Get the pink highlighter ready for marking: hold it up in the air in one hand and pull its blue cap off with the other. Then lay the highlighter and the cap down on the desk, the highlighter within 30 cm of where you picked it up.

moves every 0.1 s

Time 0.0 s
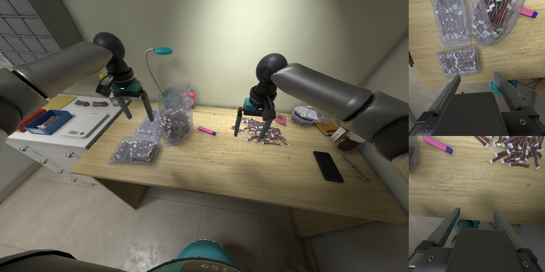C548 R539593332501600500599499486080e584541283 L437588348500600500599500486080e406535288

hold
R498500503501499500500 L503499500500500499500
R496500506503498500500 L507497499501499497500
R491501513505496501500 L514494498502497494500
R486501520508493502500 L521491496503496491500
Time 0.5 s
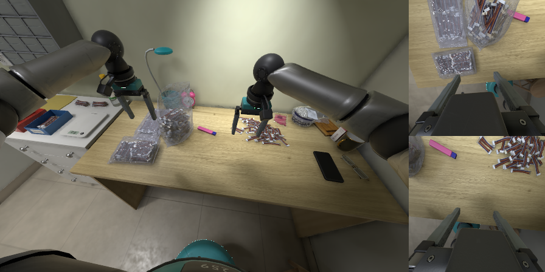C548 R536593336499600505600501491080e582541283 L442586348506600502599494489080e405535288

R482501527511491502500 L528488496504495488500
R480501531513490502500 L532486496504494486500
R479502532513489502500 L534485496504493485500
R479502532513489502500 L535485495504493485500
R478501532513489502500 L534485495504494485500
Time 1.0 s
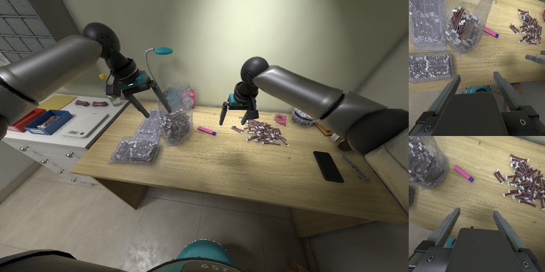C548 R525594352492596527599505511080e576543287 L459578345531594512595469499080e402536285

R478500532514489502500 L534485496505494485500
R478501532514489502500 L534485496505494485500
R478501532514489502500 L534484495504494485500
R478501531513489502500 L534483496504493485500
R478500531513489502500 L533484496505493485500e497500496
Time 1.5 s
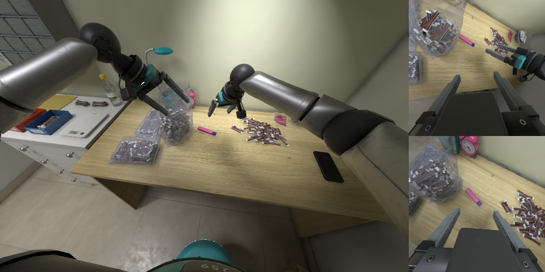C548 R514594368482588544595504531080e568546290 L476571343551583523584447506080e400538282

R479500530513490502500 L531485496505494486500
R481500527512491502500 L529485497504495487500
R485500521510493502500 L523488497503496490500
R490500514507495502500 L516492498502497493500
R495500507 L508496499501499496500
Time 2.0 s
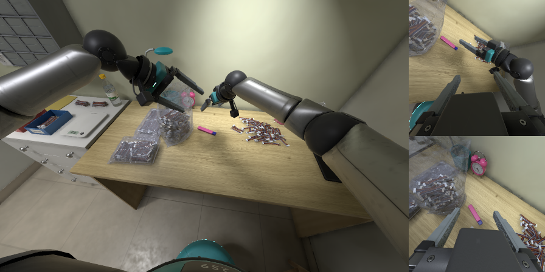C548 R505594381471577557589500546080e560548291 L490564342564569534571430509080e400539281

R497500503501499500500
L500500500
hold
hold
hold
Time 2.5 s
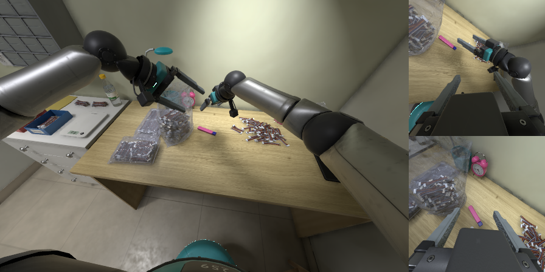C548 R504594381471577557589500546080e559548291 L490563341565568534570429508080e400540281

R501502500 L500502500
R501507500e502505500 L500507500e499506499
R500514500e502513500 L500514500e499514500
R500520500e501520500 L500520500e500521500
R500525500e500523499 L500524500e500523499
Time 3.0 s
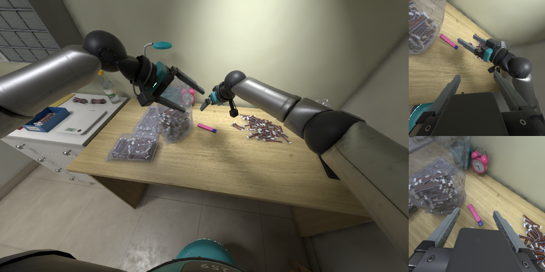C548 R505595381471577557589500546080e560546291 L490564341565569534570429509080e399538281

R500528500e499524499 L500527500e499523498
R499525500e500523499 L500525500e499522499
R500523500e500523500 L500523500e500523499
R500521500e501522500 L500522500e500522499
R500521500e501522500 L500521500e500522500
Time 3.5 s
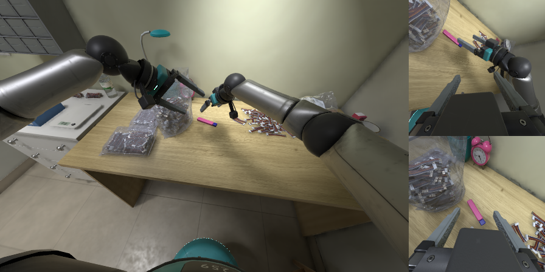C548 R504596381471577557589500546080e559547291 L490565341565569534570429508080e399539280

R500521500e501522500 L500522501e500523500
R500522500e501523500 L500522500e500523500
R500523500e500523500 L500523500e500523499
R500523500e500523500 L500522500e500522499
R500523500e500522500 L500522500e500522499
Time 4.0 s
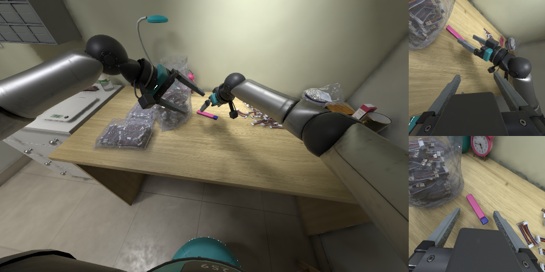C548 R504596381471577557589500546080e559547291 L490565341565568534570429508080e399539281

R500520500e501520500 L500520500e500521500
R500514500e502518501 L500514500e500519501
R500507500 L500507500e500511501
hold
L500500500
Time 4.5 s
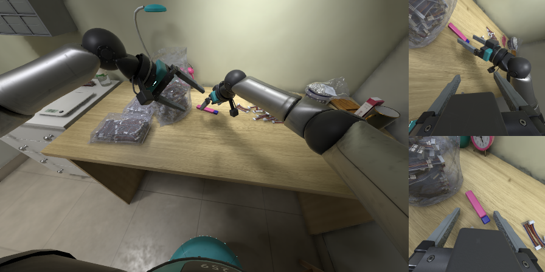C548 R504594381471577557589500546080e560547291 L490563341565568534570429508080e399539281

R500501500
hold
R500501500500500500492
R498503502
R496506506
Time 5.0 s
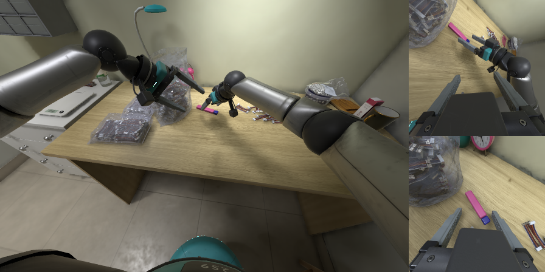C548 R504595382471577557589500546072e559547292 L490563341565569534570429508080e399539281

R493510509
R490515512500500501500
R491517512
R493515509
R496511506
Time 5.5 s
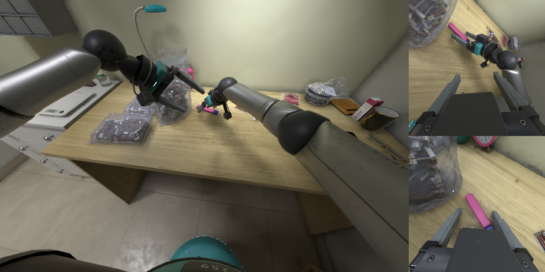C548 R500602388470577557589501546072e547549293 L490563341565569534570430508080e399539281

R498507504
R500504502
hold
hold
R500500500500500500460
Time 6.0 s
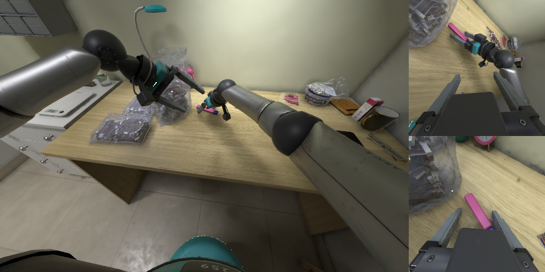C548 R500603388470576557589500546072e544549293 L490563341565569534570429508080e399539281

R500500500500500500460
R500500500500500500460
R500500500500500500460
R500500500500500500460
R500500500500500500490
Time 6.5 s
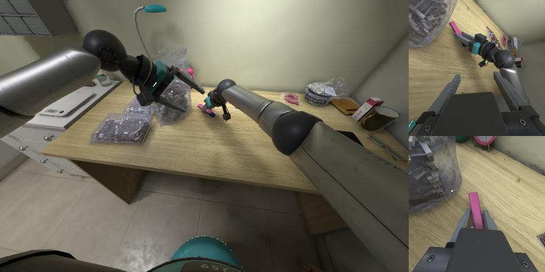C548 R500603389470576557589500546025e544549293 L490563341565569534570429508080e399539281

R500500500500500500469
hold
hold
R500498500
R500494500
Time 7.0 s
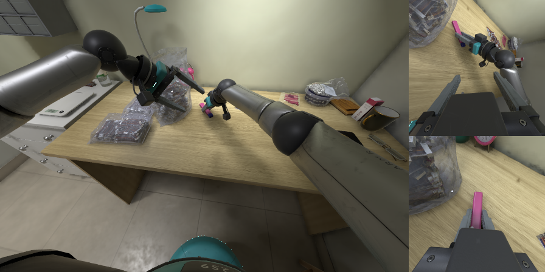C548 R500603388470576557589500546023e544549293 L490563341565569534570429508080e399539281

R500488498500500501500
R500482496499501503500
R500478494498503507500
R499476491497505511500
R500477488496506514500
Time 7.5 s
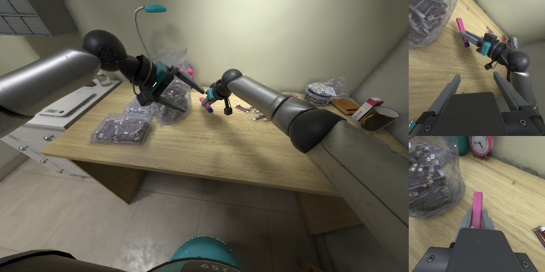C548 R499593386465575557590510542023e553547293 L490563341565568534570429508080e399539281

R500478487495507516500
R500480485495507516500e526502493
R500481484495507516500
R500484481495507516500
R501486480495507516500
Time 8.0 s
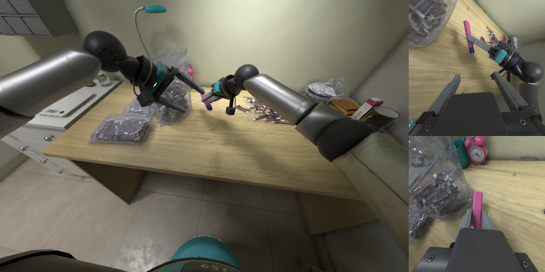C548 R499583375451567555587542526023e567550288 L490564341565568534570429508080e399539281

R501487479496507516500
R501488478495507517500
R501489479495506516500
R501489481496506514500
R501492486497505511500
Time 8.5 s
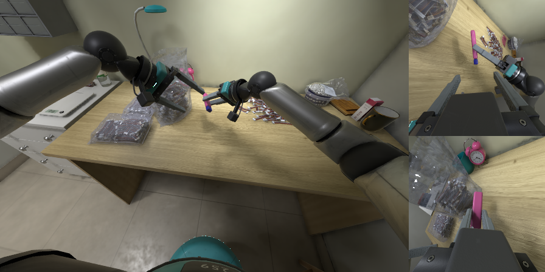C548 R500577365441558556575565512023e578557281 L490564341565569534570429508080e399539281

R501494491498503507500
R500497495499501504500
hold
hold
R500500500
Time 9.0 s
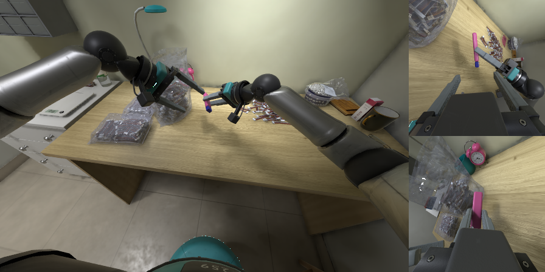C548 R500576362438554557570570509023e580558278 L490564341565569534570429508080e399539281

L500500500500500500460
L503503502500500500460
L507507504500500500460
L514514508500500499466
L521520512
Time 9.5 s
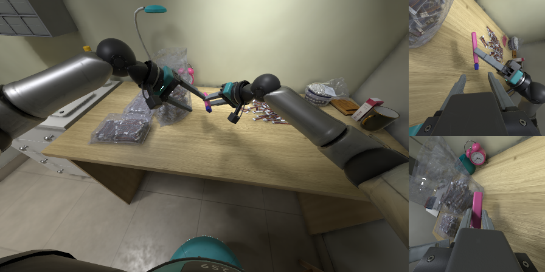C548 R500576362438555557571570509023e580558278 L493567343565568534570429508052e402541283

L523522514
L523522514
L518518511
L514513508
L508509504500500500500
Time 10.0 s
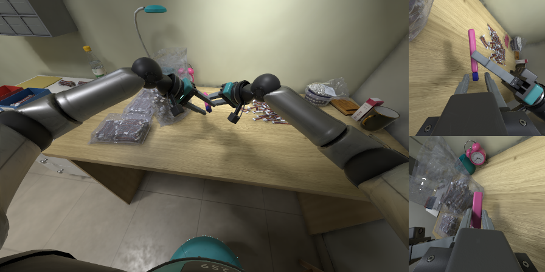C548 R500576362438555557571570509023e580558278 L505577350565568533570429508036e411547290

L505506502
hold
L501501501
L500500500500500500464
hold
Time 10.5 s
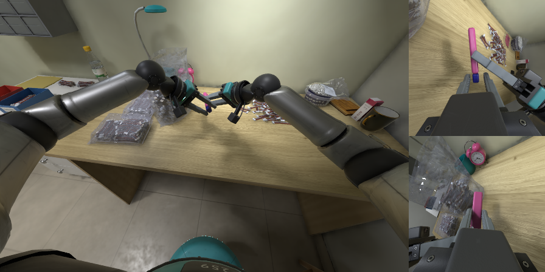C548 R500576362438554557571570509023e580558278 L505579350565568533570429508027e412548290

hold
hold
hold
hold
hold
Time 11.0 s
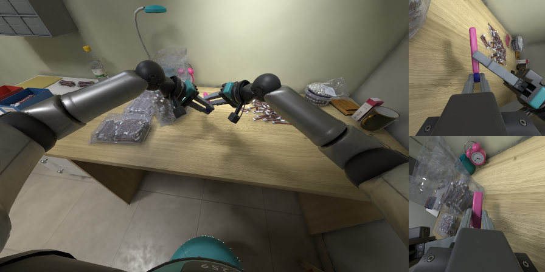C548 R500575362438554557570570509023e580558278 L505579350565568533570429508013e412548290

hold
L501499499
R499501501 L501499497
R499501502 L502499493
R500501504 L503499488
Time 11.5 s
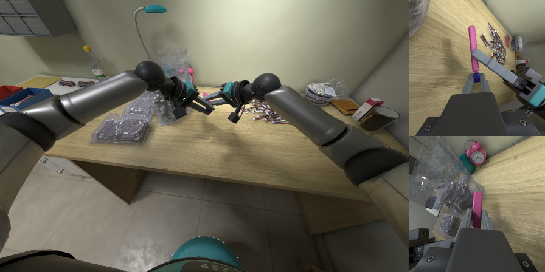C548 R500575362438555556571570509023e580558278 L505579348565568533570429508013e412548290

R500501506 L503499484
R499500505 L501500484
R499500504 L500501487
R500500503 L501501491
R500500502 L500501495
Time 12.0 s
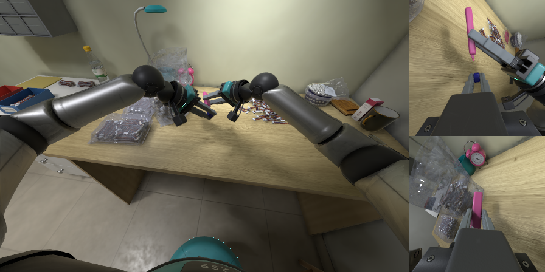C548 R500576365438555557571570509023e579558279 L506578342565568533570429508013e409548288

hold
hold
hold
R503502500500500498500 L496502500500500502500
R506504499500500495500e505494500 L491505499500500505500
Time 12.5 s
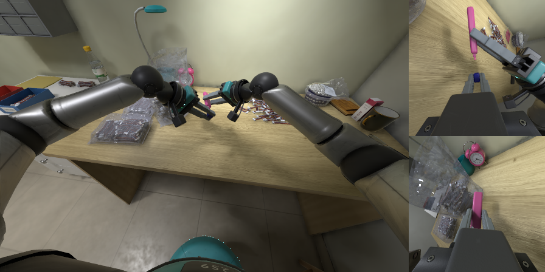C548 R501576365439556557572569509023e579558280 L505579341564569533571430508013e409548288

R511508497501500490500 L483509498499500509500
R515512496502500486500 L476512497498500513500
R517515495502500484500 L471514497498500517500
R520516495502500483500 L467516496498500519500
R520517495501500481500 L466516496498499519500
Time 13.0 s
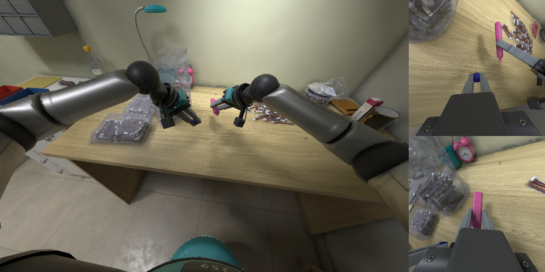C548 R510584362457568559588546511023e582555279 L490586340542585531588453510013e407545287

R519517495501500481500 L467516496498499519500
R518518495502500481500 L468518497498499519500
R518520496502500482500 L469520496497500519500
R515521496502500482500 L471521497498500518500e504497504
R513521496502500483500 L474522497498500517500
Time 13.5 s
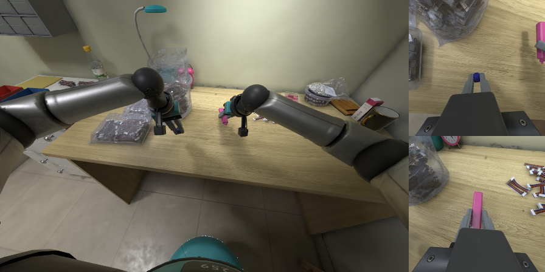C548 R519594360482576562598513512023e582554280 L474597338511596528598485512013e407543288

R510519497502501486500 L479522498498499515500
R508518498501500490500 L485521498499499511500
R504516499500500494500 L492517499500500506500
R502514499500500497500 L496514499500500503500
R500510500 L499510500
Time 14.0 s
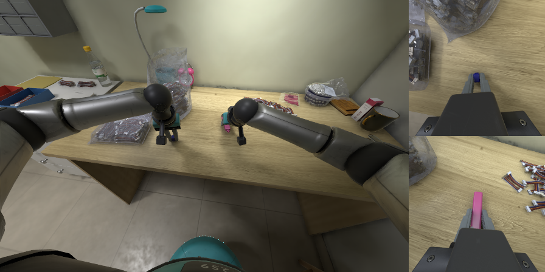C548 R522603360492577564599500512023e579556280 L468606337497597526599500512013e410545289

R500506500 L500506500
R500503500
R500501500 L500501500
hold
hold
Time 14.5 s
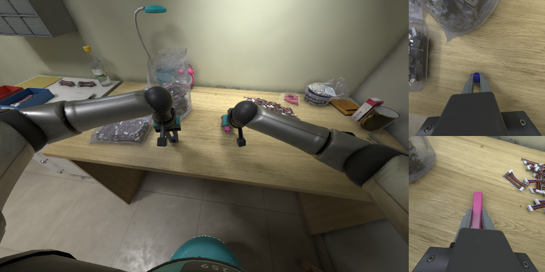C548 R522604360492577564599500512023e579557279 L468607337497597526599500512013e410546289

R500501500 L500501500
R500502500500500500515 L500502500500500500519
hold
hold
hold
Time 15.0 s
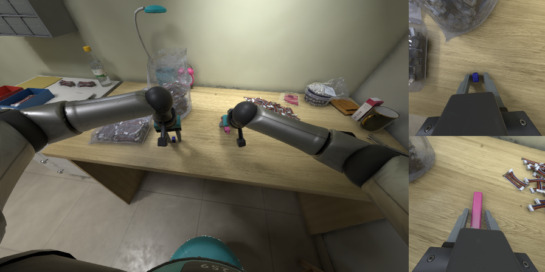C548 R522605360492577564599500512038e579557279 L469607337497596526599500512031e410546289

hold
hold
hold
R500497500 L498499500
R500492499 L498494499
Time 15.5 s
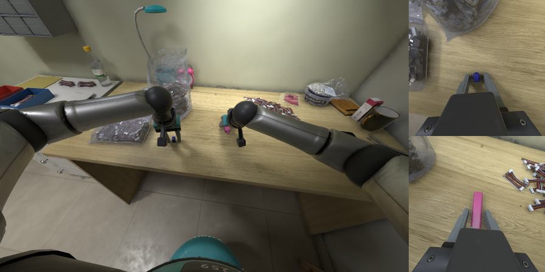C548 R522604359492577564599500512038e579557279 L468607337497597526599500512032e410546289

R500484497e505491502 L500484498
R501478495500500500540e507488502 L501476498500500500540
R501472492500500500540e508486501 L500469497500500500540
R501467491500500500540 L500464496500500499540
R501465491500500500540 L500464496500500500538
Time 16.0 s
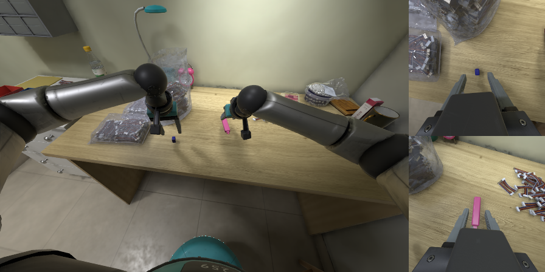C548 R522590356492577564599500512038e583551280 L468592335498596526599499512055e409541290

R501469492500500500540 L501467496
R501477495500500500540 L501475497
R500485496500500500536 L500484498
R500493498 L500492500
hold
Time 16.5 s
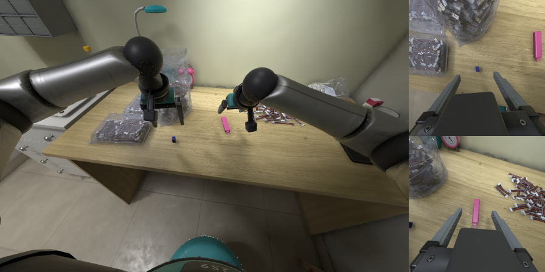C548 R523581353492577564599500513075e584547281 L468582334497596526599500512080e409536291

hold
hold
hold
hold
hold
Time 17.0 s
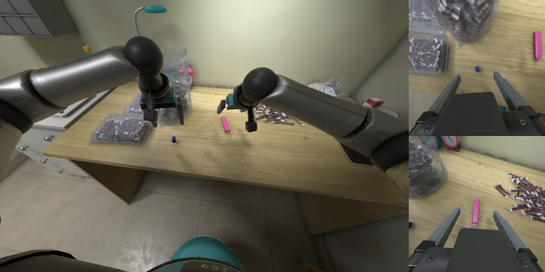C548 R523581353492577564599500512080e584547281 L468582334497596526599500512080e409536291

hold
hold
hold
hold
hold
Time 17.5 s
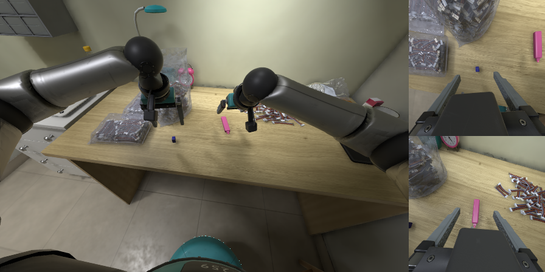C548 R523581353492577564599500512080e584547281 L468582334497596526599500512080e409536291

hold
hold
hold
hold
hold
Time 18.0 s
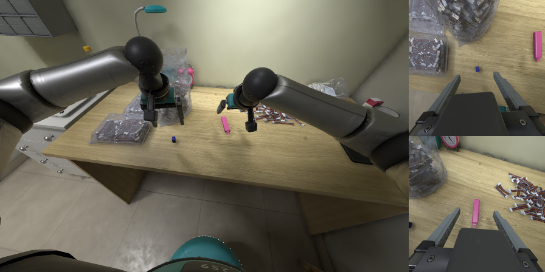C548 R523581353492577564599500512080e584547281 L468582334497596526599500512080e409536291

done
